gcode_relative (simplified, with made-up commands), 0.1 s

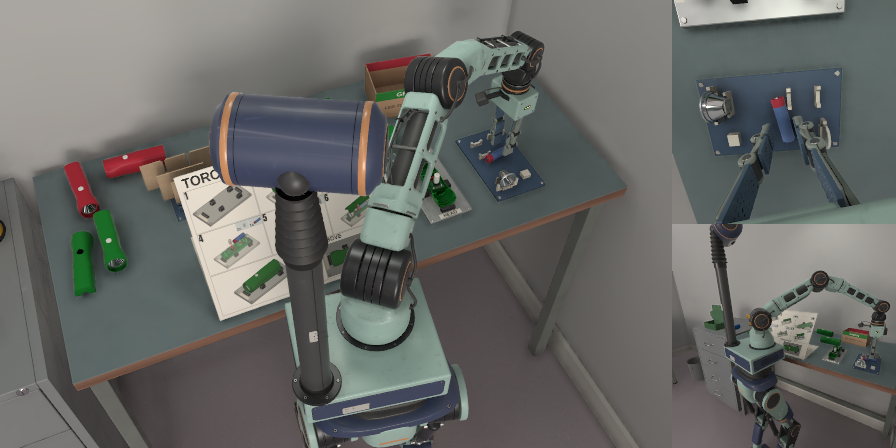R 490 -435 55, 1 1 -100, 94 35 1, 30. Base. Camera -670 190 1355, 61 -11 -79, -21 -98 -3

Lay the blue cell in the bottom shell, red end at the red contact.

G91 G1 X0.0 Y0.4 Z-4.2
